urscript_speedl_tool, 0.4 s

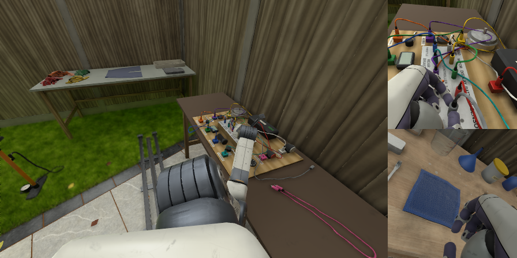R 383 367 -526, 0 100 0, 100 0 9, 6, tips 18 32 106, 18 62 108, 7 44 74, -10 40 66, -22 39 59. L 307 534 674, 59 74 33, 48 0 -87, 2, tips 18 -35 107, 18 -58 109, 7 -45 62, -10 -43 55, -22 -42 51. Base. Head 85 36. Camera 1431, 0 59 81, 100 0 0

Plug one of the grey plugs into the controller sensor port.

speedl(in_tool([0.000, 0.000, 0.000, 0.00, 0.00, 0.00]), a=5) # right
rq_move(237) # right
set_thumb([0.000, 0.000, 0.000]) # right
set_index([0.000, 0.000, 0.000]) # right
set_middle([0.000, 0.000, 0.000]) # right
set_ring([0.000, 0.000, 0.000]) # right
set_little([0.000, 0.000, 0.000]) # right
speedl(in_tool([0.005, -0.001, 0.025, 0.00, 0.06, 0.00]), a=5) # left
rq_move(255) # left
set_thumb([-0.005, 0.023, 0.019]) # left
set_index([-0.006, -0.021, 0.021]) # left
set_middle([0.000, 0.002, 0.001]) # left
set_ring([0.000, -0.002, -0.001]) # left
set_little([-0.001, -0.002, -0.003]) # left
set_base([0.000, 0.000, 0.000])
set_head([0.00, 0.00])
